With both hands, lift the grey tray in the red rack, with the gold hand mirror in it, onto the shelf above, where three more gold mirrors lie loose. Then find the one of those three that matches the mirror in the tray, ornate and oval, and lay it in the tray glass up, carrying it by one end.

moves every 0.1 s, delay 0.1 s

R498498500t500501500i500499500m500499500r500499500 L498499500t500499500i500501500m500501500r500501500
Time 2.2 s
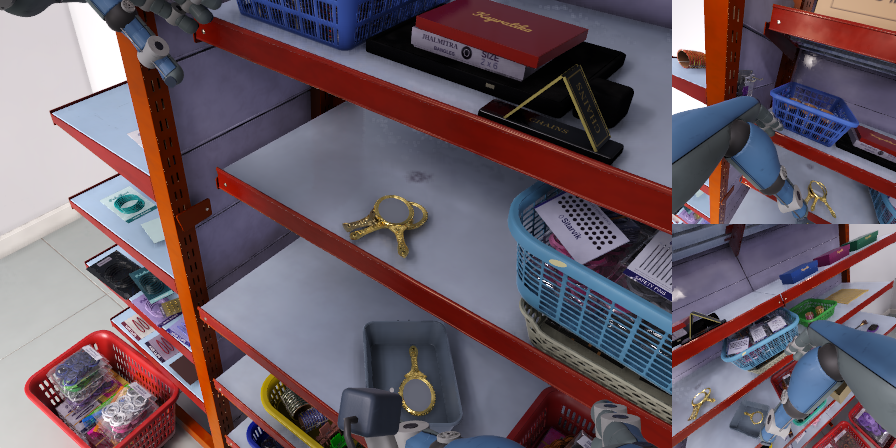C539 R543611319492564576600505506154t526483696i537667699m507668700r478668694e464516182 L457578448575566500490512401154t526517696i537333699m507332700r478331694e316512473

R498502503499499498500t500509502i500491501m500491500r500491500 L500506497500501501500t500491502i500509501m500509500r500509500
R497509508497497496500t500511502i500487501m500488500r500488500 L504518491501503502500t500489502i500513501m500512500r500512500
R496519515495494492500t500516501i500486501m500488500r500488500 L508533485502506504500t500484501i500514501m500512500r500512500
R496527521493492490500t500512500i500488500m500488500r500488500 L512548479503509505500t500488500i500512500m500512500r500512500
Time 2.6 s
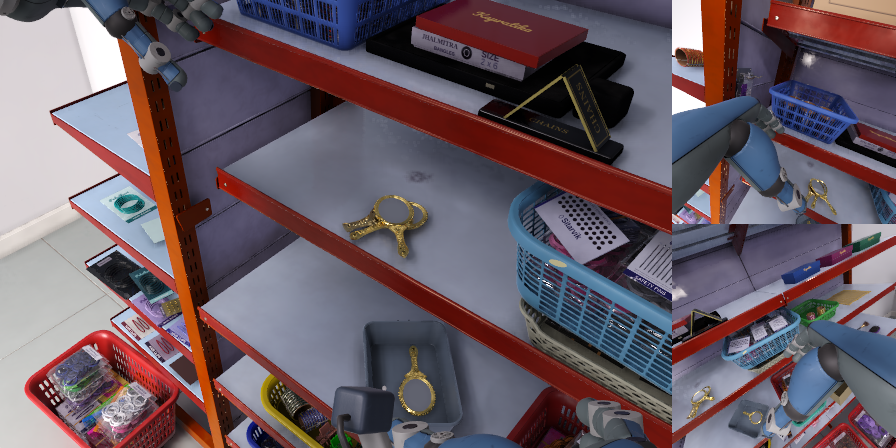C539 R542613321492566574600501509135t527495699i537654700m507656700r478657694e467518184 L458582446574568499488512402134t527505699i537346700m507344700r478343694e319511473

R495532525492491488500t500510500i500489500m500488500r500488500 L515557477504510505500t500490499i500512500m500512500r500512500
R494535527491491487500t500511500i500489500m500488500r500488500 L515564475504511505500t500489500i500511500m500512500r500512500e548517504
R493536529491490486500t500511500i500488500m500488500r500488500 L514566474504512505500t500488500i500512500m500512500r500512500e549522504
R493537529490490485500t500510500i500489500m500488500r500488500 L513568475504512505500t500488500i500512500m500512500r500512500e549527504
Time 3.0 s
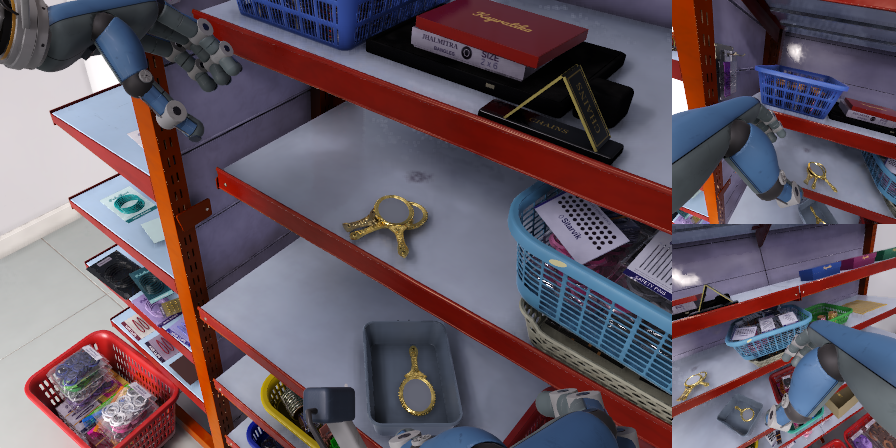C539 R542625328494574567597490520106t527509698i537639700m507642700r478642694e475525190 L464601439569572495476516404105t527491698i537361700m507358700r478358694e333515473

R493537530490490485500t500509500i500489500m500488500r500488500 L512569476504513504500t500490500i500511500m500512500r500512500
R492537530491490485500t500509500i500488500m500488500r500488500 L513570478504513504500t500490500i500512500m500512500r500512500
R492538530491489485500t500509500i500488500m500488500r500488500 L513571479504513504500t500490500i500512500m500512500r500512500
R492539531491489485500t500509500i500488500m500488500r500488500 L513571480504513503500t500491500i500512500m500512500r500512500
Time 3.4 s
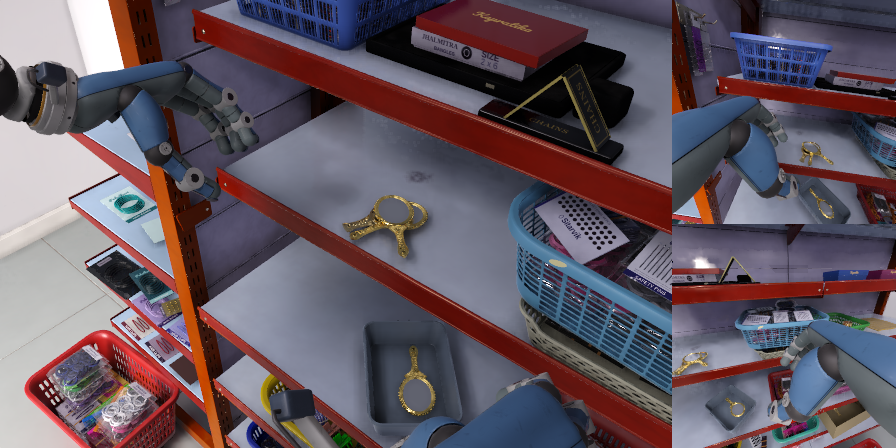C539 R540639338500582557591476534076t527521698i537622700m507624700r478624694e483531200 L469626430564576488461520410073t527476698i537378700m507376700r478375694e348524474

R492540531490489485500t500509500i500488500m500488500r500488500 L513571481505513503500t500491500i500512500m500512500r500512500e544542499
R492540532490489485500t500510500i500489500m500488500r500488500 L513571483506514502500t500491500i500506500m500512500r500512500
R491541532490489485500t500510500i500494500m500495500r500495500 L514571485506514502500t500491500i500506500m500505500r500505500
R491542532490488484500t500511500i500497500m500495500r500496500 L514572486506514502500t500490500m500505500r500504500
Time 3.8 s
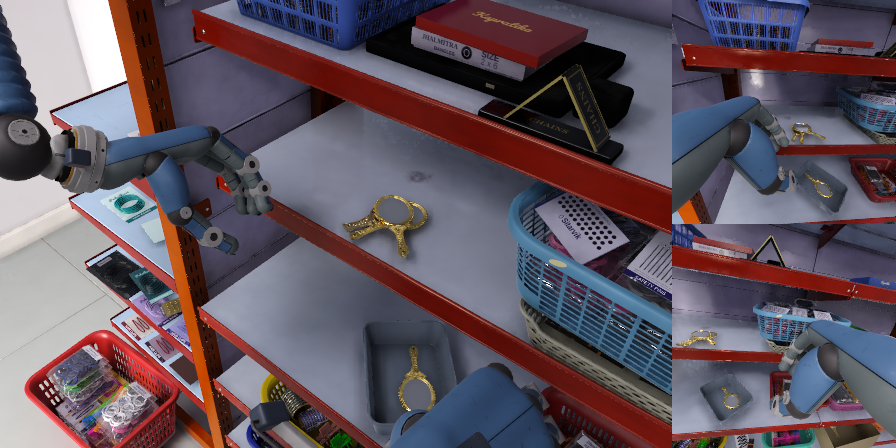C539 R539651346506587548583468546054t527532698i537611700m507612700r478612694e490536213 L474646425560578485449523417054t527467698i537387700m507388700r478387694e361536473

R491543533489488484500t500502499i500497499 L515571488507514502500t500496499i500506499m500502499r500502500
R491544534489488483500t500509498i500493499m500494499e519524560 L516572489507515502500t500498500i500501500m500502500e535547491
R491545535489488483500t500502500i500498500m500499500e517525563 L519571491508515501500t500496499i500503499e533548490
R491547535488487483500t500510498i500496499m500499499e514528565 L520571493509516501500t500488498i500506499m500503499e531549489
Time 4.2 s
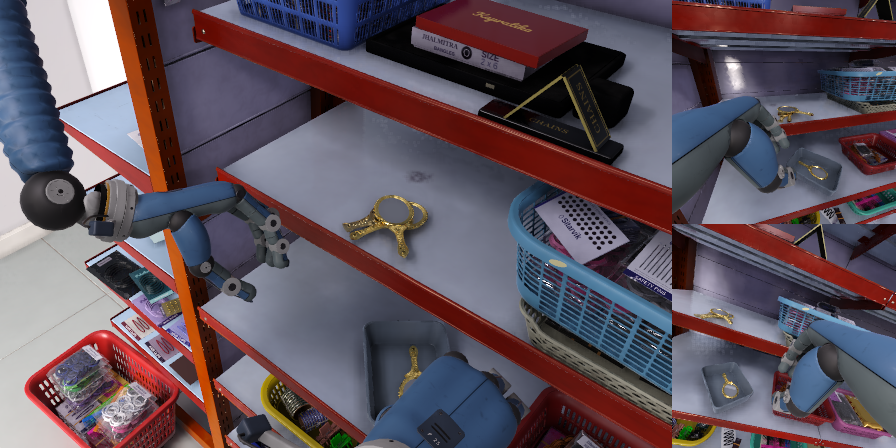C539 R538666356516591539569461561041t527540697i537606699m507608699r478611694e496541231 L479669421556581481436528429046t527462698i537391699m507390699r478389694e372550471

R490548536488487482500t500500501i500504501m500502501 L522570495509516501500t500498500i500501500m500501500
R490550537488487482500m500501500 L525568497510516501500t500495500i500502500m500502500
R490551537488486481500i500504501 L527566500511517501500t499506502i500495501m500499501
R490552537487486481500 L530562503512517502500t500504501
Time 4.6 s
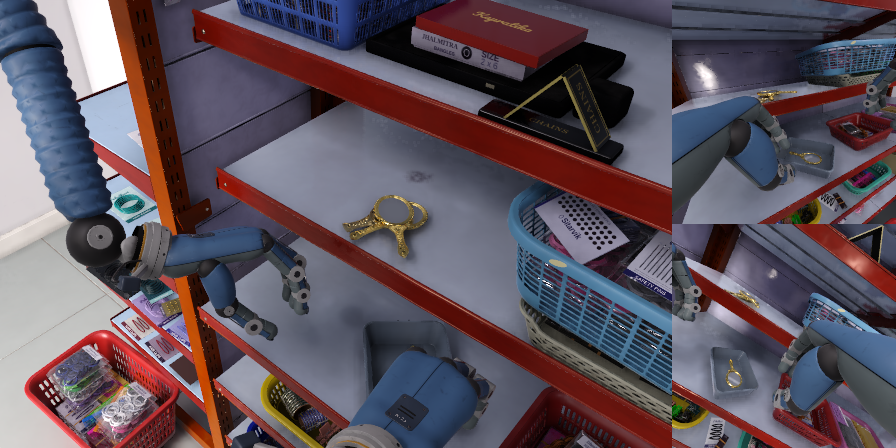C539 R536681367528591531552459575043t527540698i537609700m507610699r478611694e499549251 L487691420551584480424533445037t527456697i537394699m507391699r478389694e381564466

R490552537487486481500 L533558507512517502500
R490552537487486481500 L536553510513517502500
R490552537487486481500e488543572 L538547514513517502500
R490552537487486481500 L541541517514517502500
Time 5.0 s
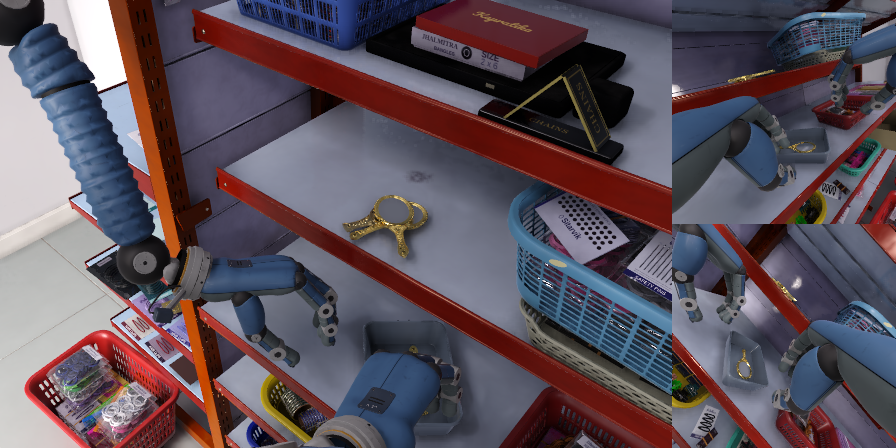C539 R534700379544587523529463588044t527540698i537610700m507610699r478611694e497559273 L499712423544588481412537469044t527460698i537390700m507391700r478389694e389575460

R490550535488487481500 L543533519514516502500
R491546533489488482500 L543526521513515503500
R491540528490489485500 L540519520512513503500
R492533524491491487500e480537540 L536512520511511502500
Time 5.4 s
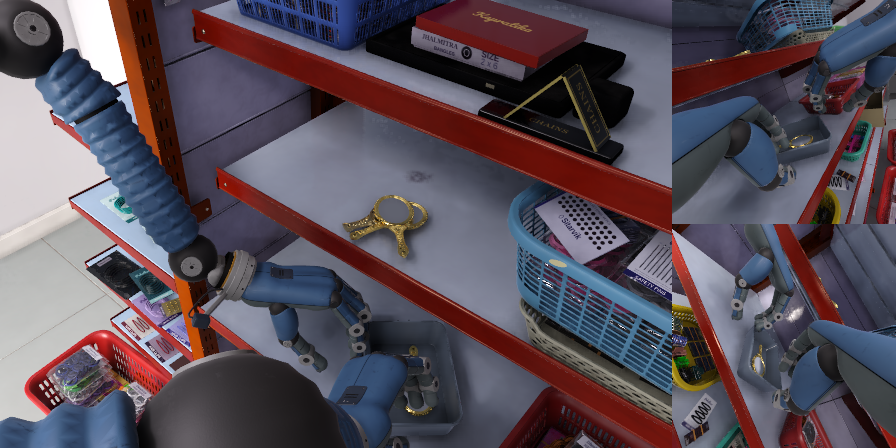C539 R532715389556581519511470595044t527540698i537610700m507610699r478611694e491571292 L512722429537592484407536490044t527460698i537390700m507391700r478389694e395583453

R494526518493492490500 L529507518509508501500e507528484
R496520514495494492500 L524502515507506500500e504527487
R498513509497496494500 L516500512505503500500e503522490
Le502518493
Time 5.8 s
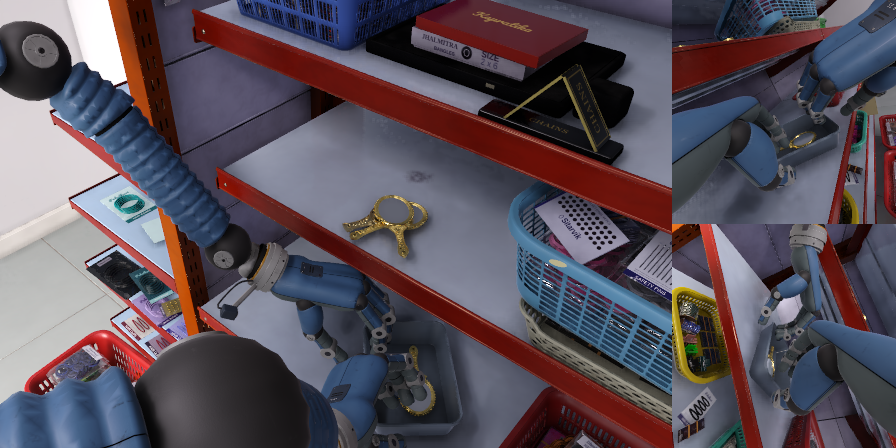C539 R532721393562577518503475597044t527540698i537610700m507610699r478611694e486578299 L519724433534593487406534499044t527460698i537390700m507391700r478389694e396589450

L503498504
hold
R499498499
hold
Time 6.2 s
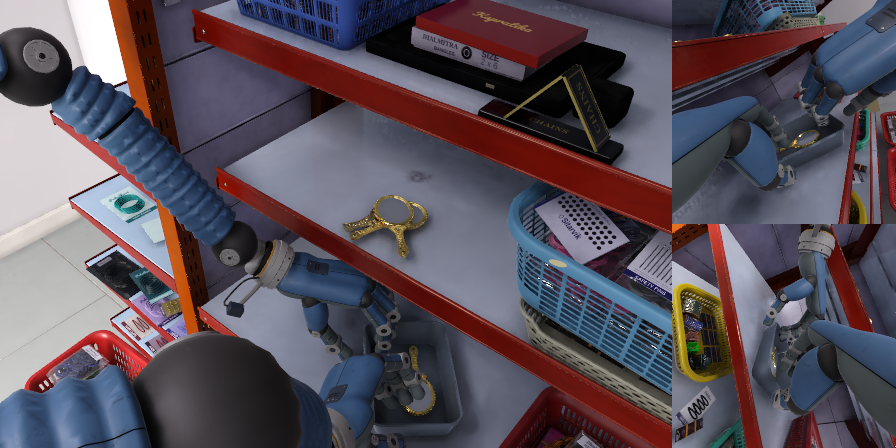C539 R532722394563576518502476597044t527540698i537610700m507610699r478611694e486579300 L520724434534593488406535499044t527460698i537390700m507391700r478389694e396590450

hold
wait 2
R499497498
hold
hold
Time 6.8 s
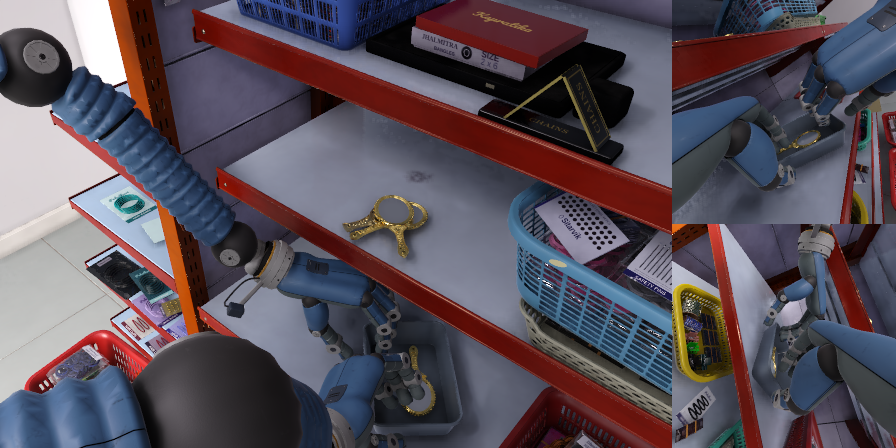C539 R532722394563576518502475597044t527540698i537610700m507610699r478611694e486579300 L520724435535593489406535499044t527460698i537390700m507391700r478389694e396590450

R499497498
hold
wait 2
R502507500500499500500t500505500i500495500m500496500r500496500 L500504495t500494500i500504500m500504500r500504500
R506515501t500506500i500494500r500495500 L502511494i500505500m500505500r500505500
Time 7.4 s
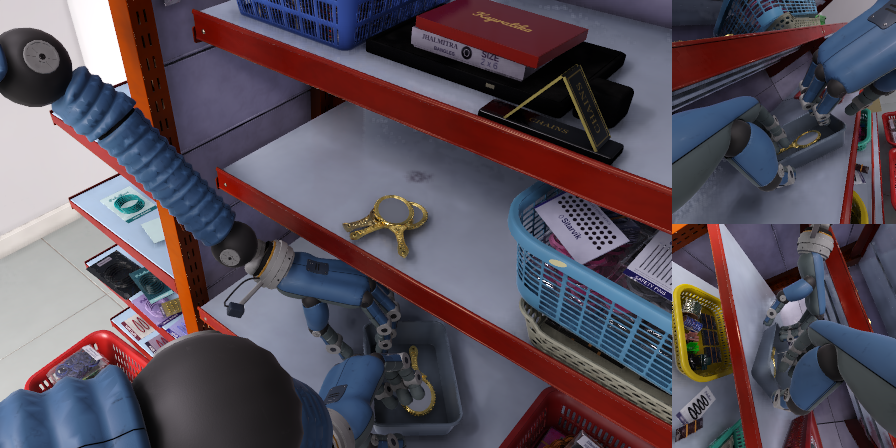C539 R532723394562576518502476597039t527542698i537607700m507608699r478609694e486579300 L520725435535593489406535499040t527458698i537392700m507393700r478391694e396590449

R508521502i500494500m500496500r500495500 L503516492500499500500t500494500i500505500m500505500r500505500
R509522501500499500500t500505500i500494500m500496500r500495500 L503517493t500495500i500505500m500505500r500505500
R508518501t500504500i500494500m500496500r500495500 L503514494t500496500i500505500m500505500r500505500
R506514500t500504500i500494500m500496500r500495500 L501511495t500495500i500505500m500505500r500505500
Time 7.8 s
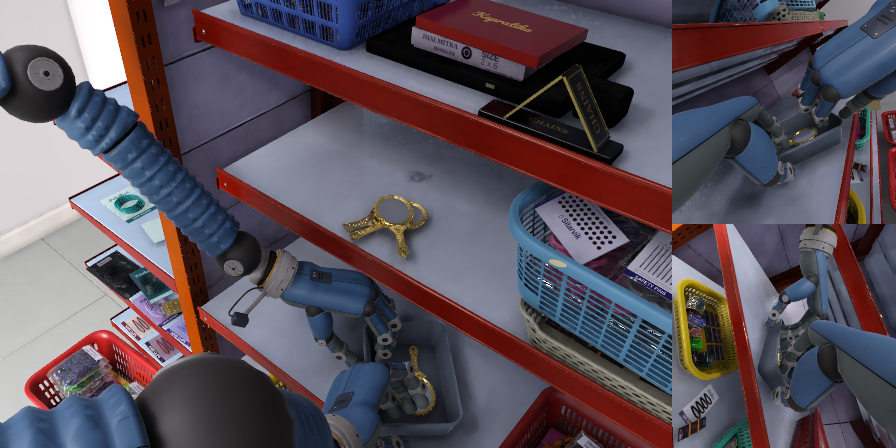C539 R535729395562576518501476597028t527548698i537600700m507603699r478603694e484587300 L522730433534593489406534499028t527452698i537398700m507398700r478397694e397596446

R503508500t499504500i500494500m500496500r500495500 L500506495t500495500i500505500m500505500r500505500
Rt499504500i500494500m500496500r500495500 Lt499495500i500505500m500505500r500505500
Rt500504500i500494500m500496500r500495500 Lt499495500i500505500m500505500r500505500
R499499499t500505500i500493500m500496500r500495500 Lt500495500i500506500m500505500r500505500
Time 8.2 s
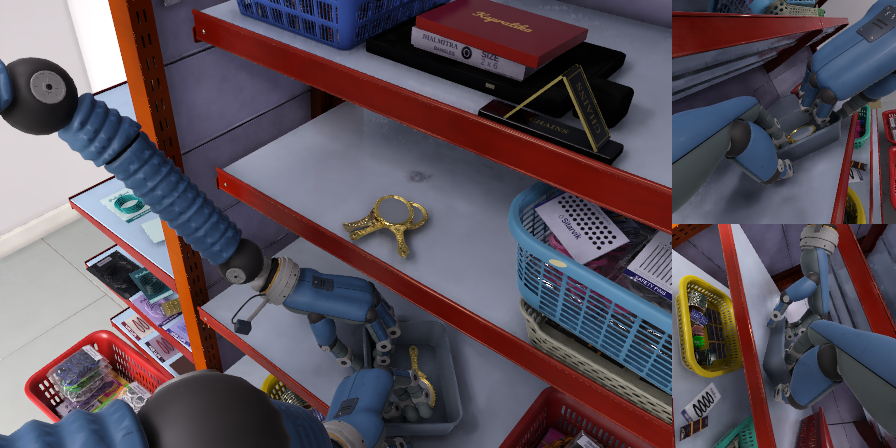C539 R536732395562576518501476597016t526553698i537592700m507598699r478596694e484589300 L522732433535593489406535498015t526446698i537405700m507405700r478404694e398599444

Rt500505500i500493499m500496500r500495500 Lt500495500i500506500m500505500r500505500
Rt500505500i500498499m500495500r500495500 Lt500495500i500506500m500505500r500505500
Rt500505500m500495500r500495500 Lt500495500i500506500m500505500r500505500
Rt500505500i500501500m500495500r500495500 Lt500495500i500506500m500505500r500505500
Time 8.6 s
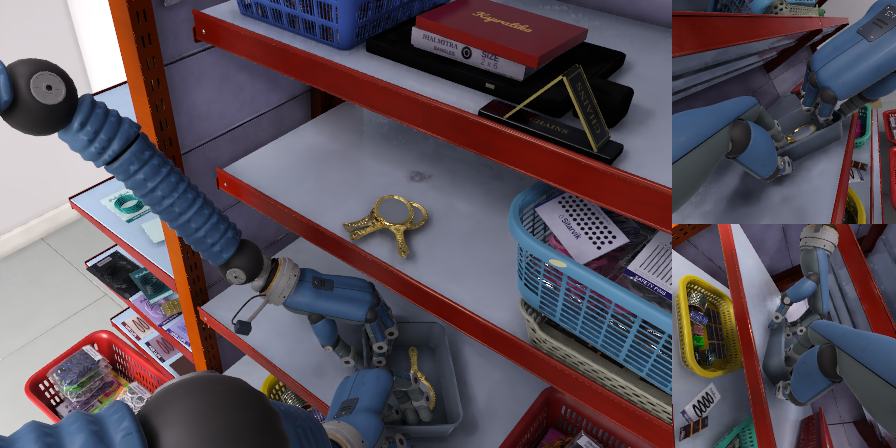C539 R536732395562576519501476597007t527559698i537589699m507593699r478591694e484590300 L522733433535593489406535498004t527440698i537411700m507411700r478409694e398599444

Rt500505500i500501500m500495500r500495500 Lt500495500i500505500m500505500r500505500
Rt500505500m500495500r500495500 Lt500496498i500504498m500501499r500507500
Rt500501500m499500500r500497500 Lt501486495i500508497m500503498
R499497499t501509497i500495499m500498499r500498499 L497497497t502477491i499513494m500505496r500504498
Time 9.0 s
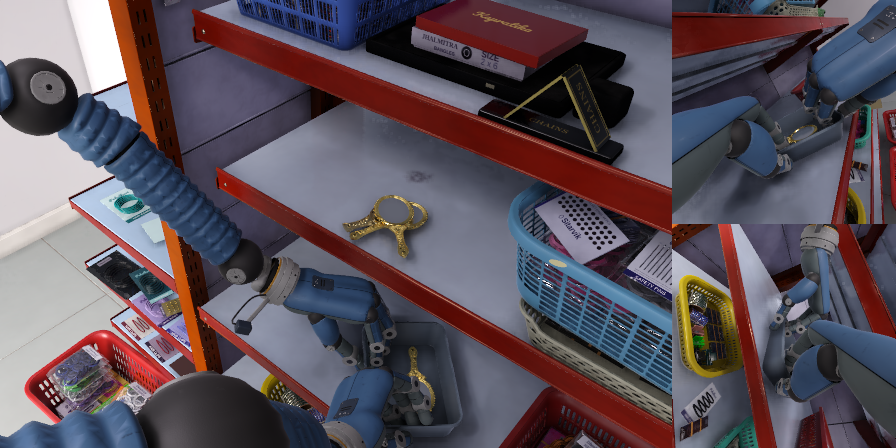C539 R536732395562576519501476597002t527562699i537590699m507589700r478586694e484590300 L522732433535593489406535499000t527439698i537414700m507413699r478415695e398599444

R498493498501500498500t502518493i500490497m500496497r500497499 L497492496501500498500t503474490i499514494m500506497r500505498
R497488497502500496500t502525490i500486495m501493496r500496498 L496486496502499496500i499514494
R496482496502500494500t502523491 L495480495502499494500r501504498
R495481496502500494500t502523491i499487495m501492496 L494478494502499494500r501505498
